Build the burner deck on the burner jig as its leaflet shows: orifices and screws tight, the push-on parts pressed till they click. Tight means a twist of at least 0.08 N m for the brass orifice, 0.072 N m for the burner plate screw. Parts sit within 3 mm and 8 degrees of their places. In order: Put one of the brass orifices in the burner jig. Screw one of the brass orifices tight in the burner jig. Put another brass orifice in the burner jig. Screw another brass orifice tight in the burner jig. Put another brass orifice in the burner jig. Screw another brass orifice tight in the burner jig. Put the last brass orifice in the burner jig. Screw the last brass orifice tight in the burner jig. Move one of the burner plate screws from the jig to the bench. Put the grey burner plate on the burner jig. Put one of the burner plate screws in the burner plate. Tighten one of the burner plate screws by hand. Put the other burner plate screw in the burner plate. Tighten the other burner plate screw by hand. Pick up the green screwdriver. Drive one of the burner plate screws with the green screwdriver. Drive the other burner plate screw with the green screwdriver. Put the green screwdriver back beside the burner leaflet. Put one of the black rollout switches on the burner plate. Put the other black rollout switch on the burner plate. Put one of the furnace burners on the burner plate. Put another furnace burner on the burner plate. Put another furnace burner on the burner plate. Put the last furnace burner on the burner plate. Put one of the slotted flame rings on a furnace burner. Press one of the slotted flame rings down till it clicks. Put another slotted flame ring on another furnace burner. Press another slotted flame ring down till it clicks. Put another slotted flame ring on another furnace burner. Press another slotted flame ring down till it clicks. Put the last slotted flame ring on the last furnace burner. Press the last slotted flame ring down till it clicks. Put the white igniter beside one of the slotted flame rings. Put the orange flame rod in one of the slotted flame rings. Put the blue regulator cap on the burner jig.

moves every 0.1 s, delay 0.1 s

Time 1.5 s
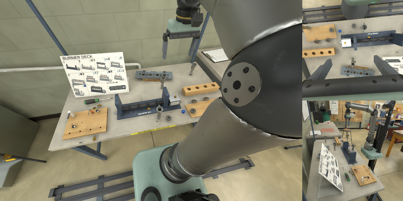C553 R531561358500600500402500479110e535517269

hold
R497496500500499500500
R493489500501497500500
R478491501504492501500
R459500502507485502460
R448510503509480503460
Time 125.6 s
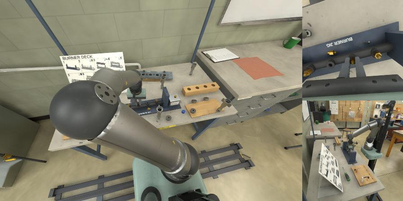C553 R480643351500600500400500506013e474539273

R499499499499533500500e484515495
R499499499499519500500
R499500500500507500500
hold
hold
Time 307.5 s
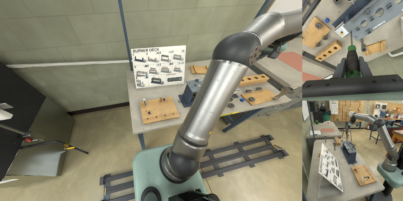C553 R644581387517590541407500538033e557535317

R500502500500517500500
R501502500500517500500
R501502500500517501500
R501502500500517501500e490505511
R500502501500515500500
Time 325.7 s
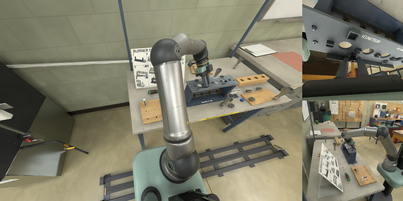C553 R591613368540578453574502567022e514543328

R474470500506495506500
R457484500509492509500
R444503501512490511504
R440516501512490513500
R441523500511490514500
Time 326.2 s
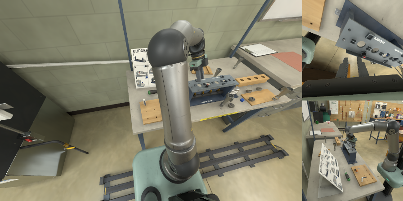C553 R573604369534589469566501575024e512530309

R443529501510490514500
R444532500510490513500
R448536500509491513500
R451539499508492513500
R459543500506493511500
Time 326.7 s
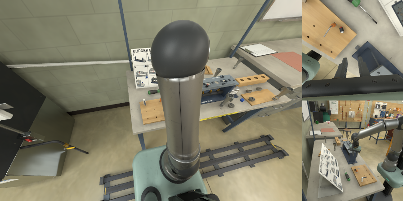C553 R542621368513599492550501587026e515523294

R467545500505494509500
R480537500503497506500
R492524499
R498512500
hold
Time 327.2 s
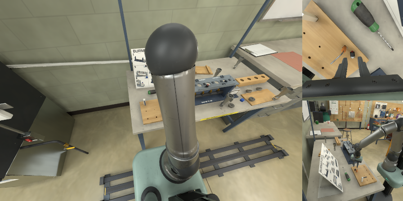C553 R526641368500600499542500591026e511526299

hold
hold
R501506500
R502512500
R502519500
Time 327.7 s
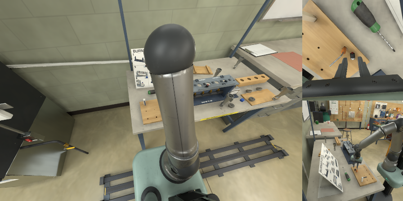C553 R526643368500600500542500591026e511527300

R502523499501500500500
R501519499
R500512499
R500506500
hold
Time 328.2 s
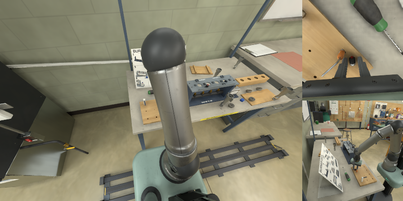C553 R527653368500600500542500591026e509530306

hold
R500500500500500501474
hold
hold
hold
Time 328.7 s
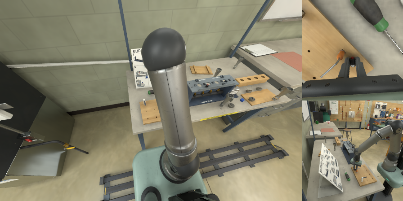C553 R527653368499600500542500591015e509530307

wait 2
R500492500
R501483503
R510480517
R519483532
R525496541
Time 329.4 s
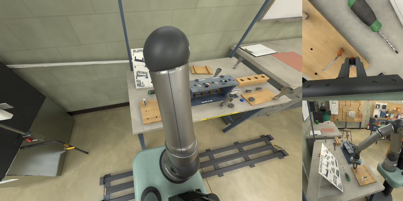C553 R529647371499600501542500591015e510529306

R525510541
R516523527
R506528510
R502523502
R500515501
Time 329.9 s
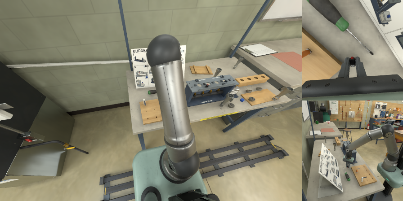C553 R539654387499600500543500591015e511539322

R500506500
hold
hold
hold
R499500500500500500513
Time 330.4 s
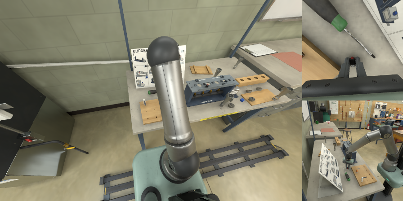C553 R539658387499600500543500591015e511540324

hold
hold
hold
hold
hold
R500491500
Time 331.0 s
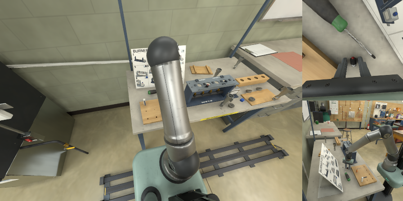C553 R539658387499600500543500590028e511540324

R500483500500498500500
R499484500501489502500
R498490501501480504500
R497493501501474506500
R497496501501470507497
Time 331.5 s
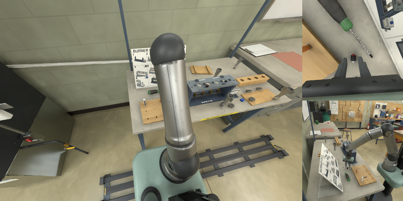C553 R538651387496600501527500596028e514537320

R497497500501469508500
R496497499499469508500
R496497500498469507500
R497498500498469507500
R497498498497469507500
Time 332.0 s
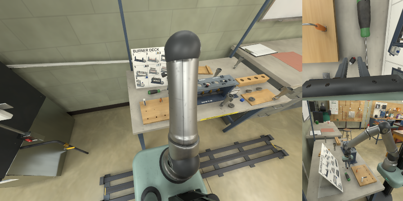C553 R536649387483598494469500595025e524536322

R498498498496470507500
R498498498495470506500
R499498498494469505500e501512514
R499498498494469504500
R499499498493469504500
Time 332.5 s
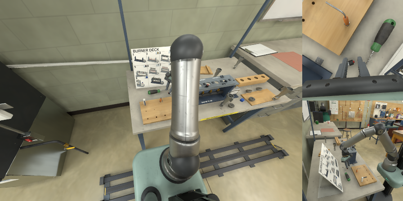C553 R535648386481595475420500561025e528541329

R501498498493469503500
R500498499493470502500
R500498498493470501500
R501499499493469500500
R502498500493469499500
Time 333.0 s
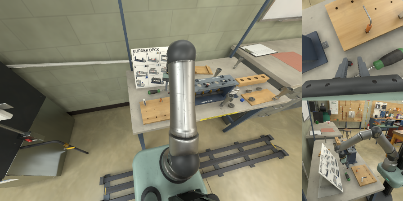C553 R535647385497589455400500505025e527547335

R503498500492469498500
R503499500493469497500
R502499501494469497500
R503498502494470496500
R503499503494470495500
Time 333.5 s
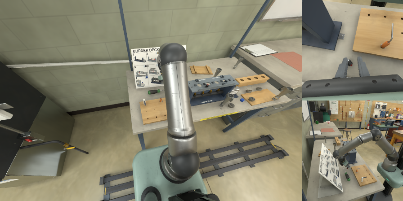C553 R536646385530582452415500447025e521550337

R502500503495470494500
R502499504496472494500
R501500503497479496500
R501501502499487497500
R501501501500494498500
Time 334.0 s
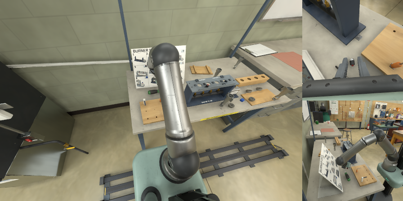C553 R538646387559574468453500412025e514549334

hold
R500500500500500500500
hold
R500501500
R500506500
R500511501
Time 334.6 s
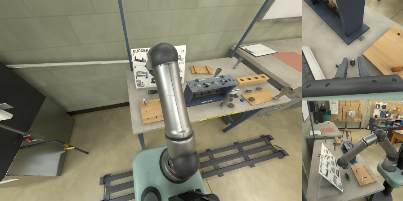C553 R538646388562573471458500409025e513548333

R500517501500499501500
R500520501
R500517500
R500511501
R500505500
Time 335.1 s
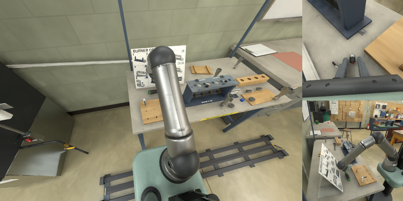C553 R538655388562573472459500409025e512553337

hold
hold
R500500500500499500475
hold
hold
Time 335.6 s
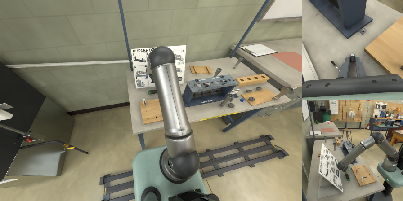C553 R538656388562574472459500409014e512553337

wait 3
R500491500
R500480500500501500500
R502465499500504501500
R505452499501508503500
R510447497503514505500
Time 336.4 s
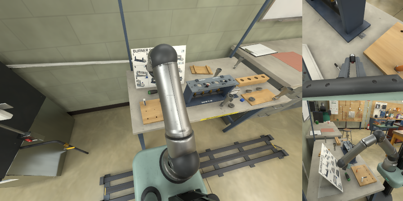C553 R538647388561574471457500410014e513549334

R514448496505521507500
R518455496506525509500
R519463496508527509500
R519470496509528508500
R519474497510528507500
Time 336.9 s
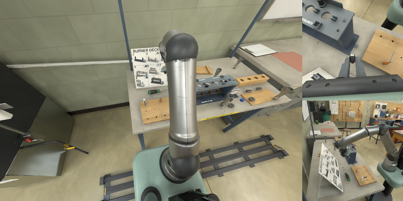C553 R546621386535585460425500434014e525538325

R519478498511528506500
R520482498511528505500
R521484499512528503500
R521485500512528502500
R521486500512528501500
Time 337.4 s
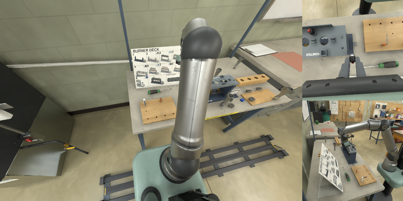C553 R557609385506595469402500482014e534532317

R522488500512528499500
R523489500513528497500
R524491500512528496500
R525492500511527495500
R525492500511527494500
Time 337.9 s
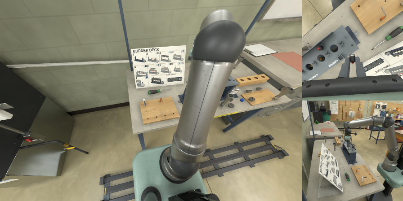C553 R570603385497600492407500536014e538527307

R525492499511528493500
R526494499510528492500
R526495499508528490500
R527495498507528489500
R527495497506528489500
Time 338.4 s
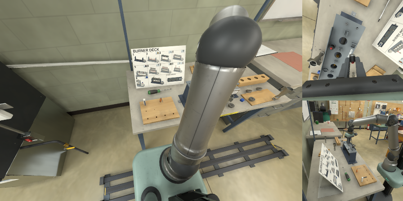C553 R584599385513599510439500579014e537523300

R527497496505528489500
R527498496504528488500
R527499495502528487500
R527500494501528487500e488510523
R526501494500528487500
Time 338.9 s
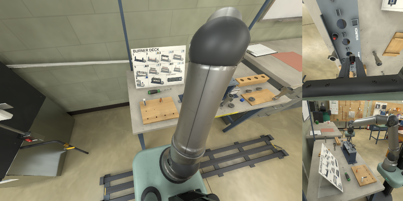C553 R600597383539592504489500599014e534525303

R525501493498528487500
R525503493496528488500
R525505493495528488500
R524508492495527488500
R522513492494526490500
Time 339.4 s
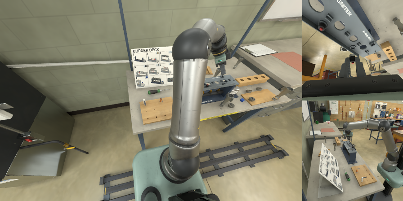C553 R614599379554580474543501590014e529536322

R520517492493525491500
R514519495495518494500
R507517497497509497500
R502509498
R501503500
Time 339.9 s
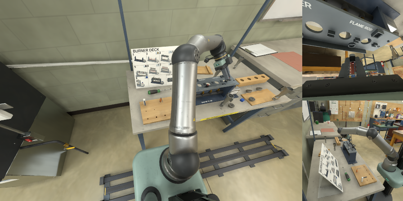C553 R623607375550569447573500568014e534553340

hold
R500500500
R500501500
R500504500
R500509500
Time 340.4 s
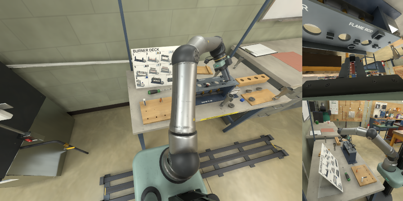C553 R623608375550569447573500568014e534553340

R500512500499501500500
R500513500
R500511500500500500500
R500507500
hold
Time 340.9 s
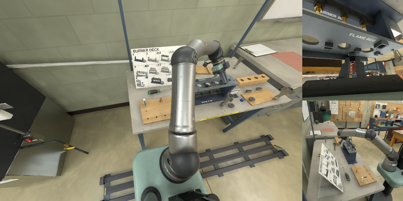C553 R623614375549568446574500568014e534555342

R500502500
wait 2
R500503500
R500506500
R500509500
R500511500
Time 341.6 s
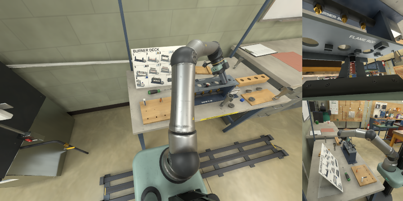C553 R623615376550568446574500568014e534556343

R500511500
hold
hold
hold
R501506499
R501503499
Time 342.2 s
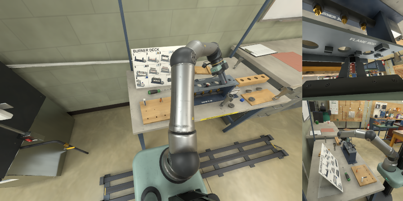C553 R623615376550567446573500568014e533556343

R501501499
R501498499
hold
hold
R501498499500500500510
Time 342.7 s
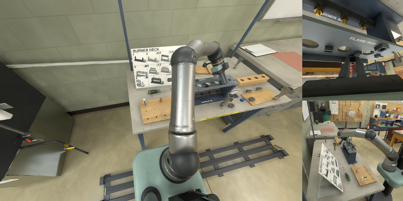C553 R623615375549569447573500568014e534556342

R500498499500500500508
R500499500
hold
R500500500
hold
hold
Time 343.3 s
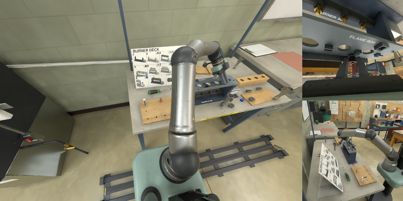C553 R623615375549569447573500568022e534555342

hold
R500493500
R500485499500501500500
R502482495504505503500
R504485491509509507500
R507493487514513510500
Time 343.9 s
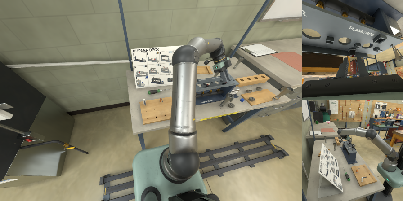C553 R623610374546571447576500565022e535553340

R507502485517516512529
R508507483519517512500
R508509484520517510500
R508512485521517508500
R509514486521517508500
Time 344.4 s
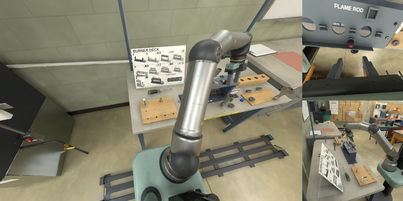C553 R627610366516592465591500541051e548545331

R510515486521517506500
R509517488519515504500
R506516492514510502500
R504513496508506501500
R501508499
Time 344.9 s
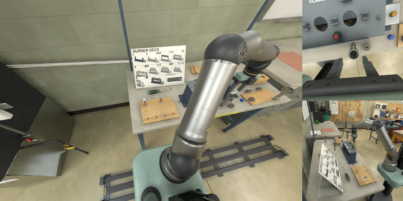C553 R632619360500600497599500513051e554537321

hold
hold
hold
R501505499
R501512499
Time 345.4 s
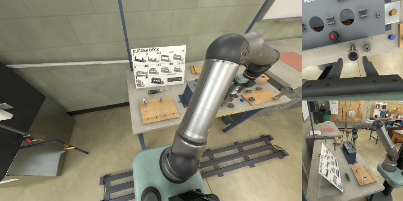C553 R632621359500600500599500511051e554537321

R501519499500501500500
R501523499
R501519499
R500512500
R500506500
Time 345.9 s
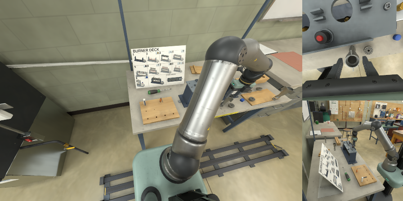C553 R633631359500600500599500510051e556540323

hold
hold
R500499500500500500460
R500500500500500500460
R500500500500500500461
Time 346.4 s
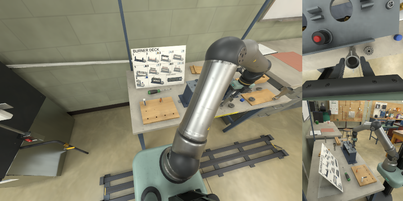C553 R633632359500600500599500510038e556540324

hold
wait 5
R500492500
R500482500
R500467501500498500500
R499454504500494500500
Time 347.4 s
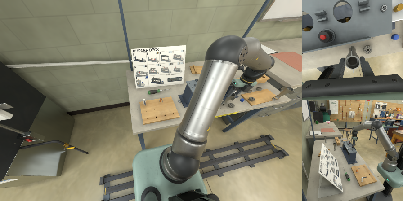C553 R633627359500600500599500510038e556539323

R499447506500488500500
R499445509500483501500
R499446512500478501500
R498449514500473500500
R498454515500472500500
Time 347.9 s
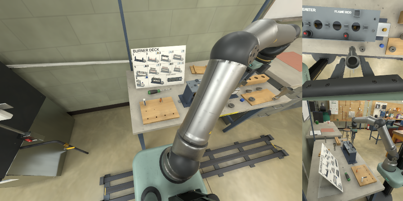C553 R632597364500600500591500541038e555535316

R498461516500471500500
R498468516500471500500
R498471515500471500500
R498476515500471500500
R498481516500471500500
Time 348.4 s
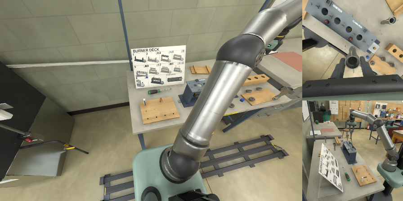C553 R631577372500600499555500584038e561537317

R498486516500471501500
R498491515500471501500
R498500515501471500500
R498509515501472500500
R498524513500476500500
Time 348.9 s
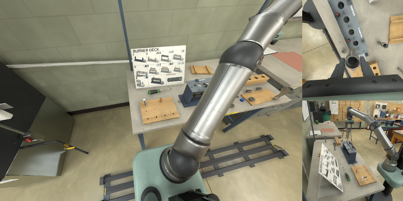C553 R629573381500600500501500600038e568542321

R499537510500481500500
R498533506500489500500
R499521502
R500509500
hold
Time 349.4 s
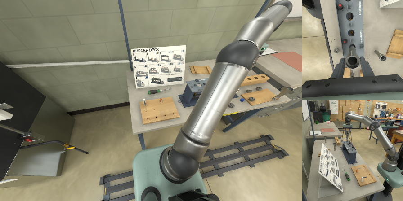C553 R629588385500600500478500597038e565542322

hold
hold
R500505500
R500511500501501500500
R500517500
R500520500
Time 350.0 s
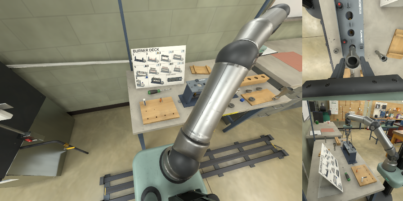C553 R629590385500600500479500598038e565542322

R500520500
R500516500
R500512499
R500509500
hold
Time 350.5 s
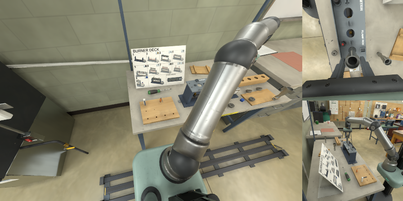C553 R629600385500600501479499598038e564541322

hold
hold
R500507500
R500515500
R500520500
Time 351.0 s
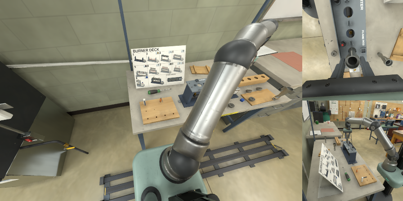C553 R629602385500600501479499598038e564542322

R500522500
R500519500
R500513500
R500509500
R499508499
